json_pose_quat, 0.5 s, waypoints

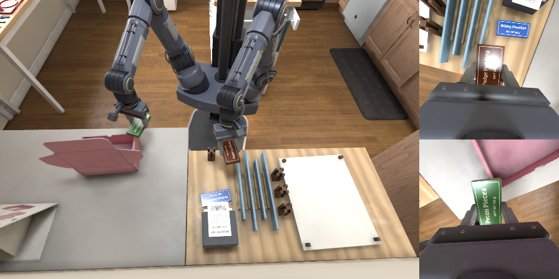R 473 -259 138, 0 0 -100, -9 -100 0, 54. L 510 128 136, 31 15 -94, 43 -90 0, 57. Base. Camera 895 125 839, -50 -10 -86, -22 97 2
{"right": {"position": [0.473, -0.259, 0.138], "rotation": [0.001, -0.999, 0.043, 0.000], "gripper": 0.054}, "left": {"position": [0.510, 0.128, 0.136], "rotation": [0.039, -0.961, -0.215, -0.169], "gripper": 0.057}, "base": [0.000, 0.000, 0.000]}

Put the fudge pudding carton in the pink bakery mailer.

{"right": {"position": [0.473, -0.261, 0.138], "rotation": [0.003, -0.999, 0.043, 0.000], "gripper": 0.052}, "left": {"position": [0.510, 0.127, 0.136], "rotation": [0.041, -0.961, -0.215, -0.169], "gripper": 0.055}, "base": [-0.010, -0.130, -0.059]}
